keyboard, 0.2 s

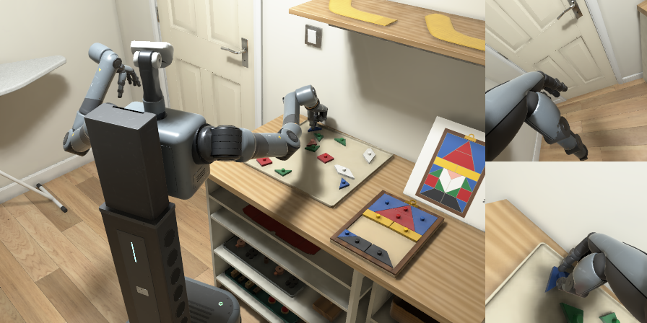R 291 1073 1826, 1 100 0, 64 0 77, 2, tips 16 32 124, 24 59 126, 6 43 75, -13 40 66. L -508 877 1826, 0 100 0, -42 0 -91, 96, tips 17 13 122, 29 -106 123, 6 -107 125, -18 -107 121. Base. Camera 1105, -2 57 82, 100 3 0

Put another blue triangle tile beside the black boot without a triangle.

R> x2 index 1 -2 -1 middle 0 0 -2 ring 0 0 -2
